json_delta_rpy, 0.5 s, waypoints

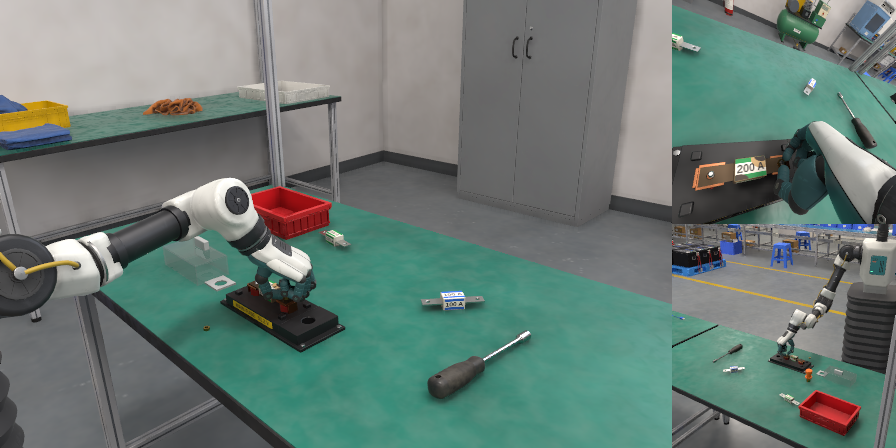R 475 -412 42, 5 17 -98, 64 -76 -10, 0, tips 17 36 106, 18 59 108, 6 43 72, -10 39 63, -21 39 57. Base. Camera -220 -972 513, 79 51 -35, 53 -85 -4

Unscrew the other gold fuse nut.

{"arm": {"position": {"x": -0.1, "y": 1.7, "z": -0.9}, "rotation": {"roll": -0.6, "pitch": 4.6, "yaw": -24.6}, "thumb": {"thumb_x": 1.6, "thumb_y": 7.2, "thumb_z": -3.9}, "index": {"index_x": 1.6, "index_y": -8.7, "index_z": -4.4}, "middle": {"middle_x": -0.3, "middle_y": 0.4, "middle_z": -0.7}, "ring": {"ring_x": -0.1, "ring_y": 0.5, "ring_z": 0.7}, "little": {"little_x": 0.3, "little_y": -0.1, "little_z": 0.4}}}
